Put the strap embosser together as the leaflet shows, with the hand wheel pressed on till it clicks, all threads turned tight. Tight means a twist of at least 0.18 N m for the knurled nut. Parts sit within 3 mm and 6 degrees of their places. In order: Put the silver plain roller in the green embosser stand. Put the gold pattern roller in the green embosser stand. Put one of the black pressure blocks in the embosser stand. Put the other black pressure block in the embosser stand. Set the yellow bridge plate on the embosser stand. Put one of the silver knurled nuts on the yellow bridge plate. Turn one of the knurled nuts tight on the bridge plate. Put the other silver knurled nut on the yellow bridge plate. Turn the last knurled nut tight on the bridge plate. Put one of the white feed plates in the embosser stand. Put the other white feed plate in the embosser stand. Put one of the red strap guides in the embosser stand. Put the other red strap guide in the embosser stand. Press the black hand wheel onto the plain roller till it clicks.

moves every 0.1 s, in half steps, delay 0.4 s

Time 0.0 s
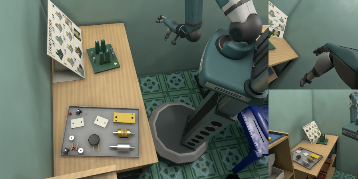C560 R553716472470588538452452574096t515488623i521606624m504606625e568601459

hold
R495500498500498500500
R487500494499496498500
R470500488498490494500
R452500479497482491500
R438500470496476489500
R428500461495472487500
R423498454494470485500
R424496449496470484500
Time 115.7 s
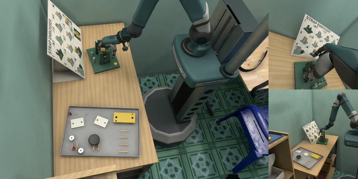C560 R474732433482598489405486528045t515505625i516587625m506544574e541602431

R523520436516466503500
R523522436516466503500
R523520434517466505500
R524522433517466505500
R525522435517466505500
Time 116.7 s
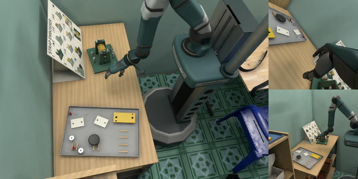C560 R486743401478597508409483463045t515505625i516587625m506544574e533609414

R526522437514466508500
R526522437514466510500
R524520438514466510500
R526520437514466510500
R526520439514466510500
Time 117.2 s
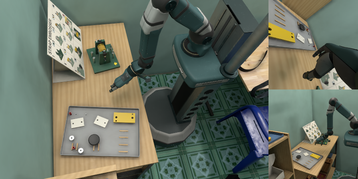C560 R491748386469594514426485435045t515505625i516587625m506544574e531614402

R526518439513466512500
R526516439513466512500
R528516436513466512500
R528516438513466512500
R526520443510470511500
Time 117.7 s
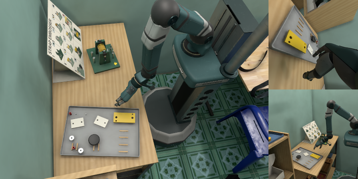C560 R497754371456589515451490414045t515505625i516587625m506544574e532620390

R521522452510476509500
R513522467507484506500
R509518484503492503500
R506510493
hold
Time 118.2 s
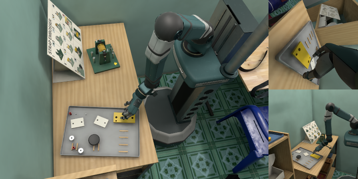C560 R503758356443581510479498402045t515505625i516587625m506544574e535625379

hold
R500500500500500500500
hold
hold
hold
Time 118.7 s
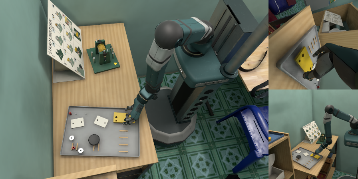C560 R505762351440579508487500401045t515505625i516587625m506544574e536629375

hold
R499508498
R497518499
R497524499
R498524501
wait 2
R500500500
Rt500503500i500495500
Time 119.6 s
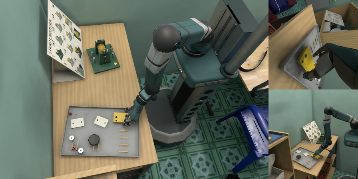C560 R504765351440579508487500401045t515505625i516587625m506544574e535632374

hold
Rt500503500
Rt500503500i500495500
Rt500503500i500495500
Rt500503500i499500500
Rt500503500
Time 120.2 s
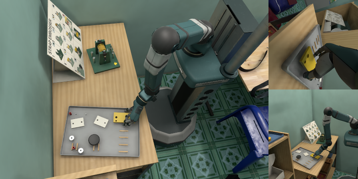C560 R504767351440579508487500401042t515507625i516584625m506544574e534634373

Rt500502500i500497500
Rt501505499i501491499m500500498
Rt500509500i501487499m500500497
Ri501489499m500500497
Rt500511499i501488499m500500497
Rm500500497
Rm500500497
Rm500500497
hold
Rm500500497
hold
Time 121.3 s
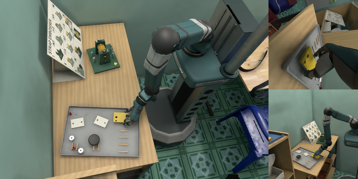C560 R504767351440579508487500401036t515511624i515580625m506544569e534634373

Rm500500497
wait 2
R498498501498506494500m500501498
R496496500497512486500
R494496500498516482500
R496496500498516482500
R496496501496516482500
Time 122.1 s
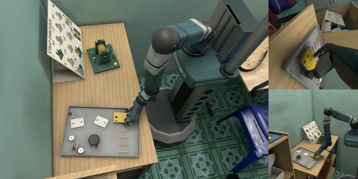C560 R504767351440580508487500401036t515511624i515580625m506544564e534634373

R496498501496518482500
R496498500495520481500
R496496500493520481500
R494496502494522483500
R494498502492522484500
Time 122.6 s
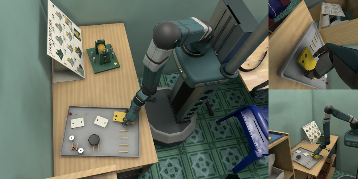C560 R504766351454588512473500404036t515511624i515579625m506545562e534630375

R496498501492522484500
R496498501493520486500
R498498501499504496500
R502498499505488509500
R504500499508478516500
